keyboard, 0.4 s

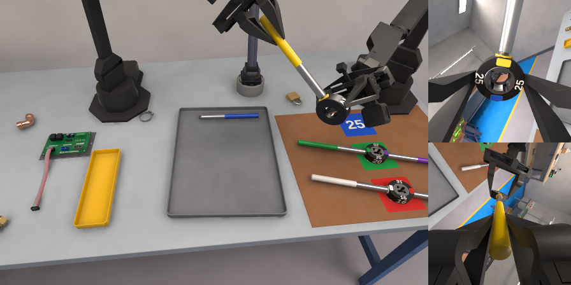R 112 262 497, 62 58 -53, 66 -75 -5, 15. L 228 369 413, -65 -4 -76, -53 73 43, 59. Camera 647, -2 75 67, 100 2 0

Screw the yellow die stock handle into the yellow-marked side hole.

R> a2 f3 w2 i32 e29 l26 x10 L> x10
